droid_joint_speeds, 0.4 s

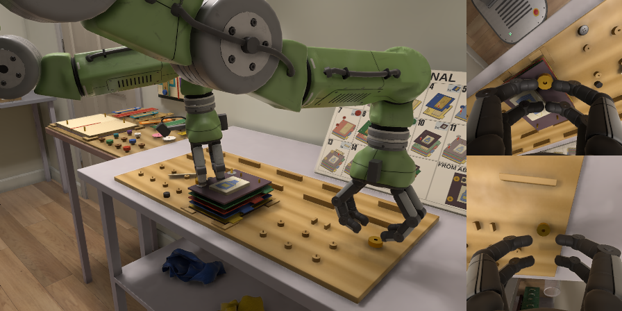R joints 12 -16 69 32 144 108 -144, 458 -283 844, -9 -1 -100, 13 -99 0, 32, tips 18 -24 131, 18 24 131, -18 24 130, -18 -23 131. L joints -26 -33 59 71 37 -112 -61, 388 44 870, 7 -5 -100, 56 83 0, 18, tips 18 17 130, 18 -16 130, -18 -7 127, -18 9 127. Torso joints 810. Base. Camera -100 -529 1183, 66 68 -33, 71 -70 -2

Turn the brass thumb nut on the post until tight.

[0.00, 0.00, 0.00, 0.00, 0.00, 0.00, 0.00, 0.75, 0.000, 0.000, 0.000, 0.000, 0.000, 0.000, 0.000, 0.000, 0.000, 0.000, 0.000, 0.000, 0.00, 0.10, -0.15, 0.10, 0.25, -0.23, -1.90, 0.98, 0.000, -0.013, -0.005, 0.000, 0.015, -0.007, 0.000, 0.010, -0.002, 0.000, -0.011, -0.002, 0.000, 0.000, 0.000, 0.000]
